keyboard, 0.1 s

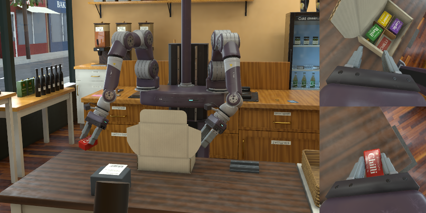R -335 498 1798, -45 85 -26, -78 -23 58, 47. L 173 476 1667, -63 77 -10, -24 -6 97, 57. Base. Camera 593, 0 19 98, 100 1 0

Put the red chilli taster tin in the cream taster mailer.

R> d22 r3 s8 i2 q7 l2 x6
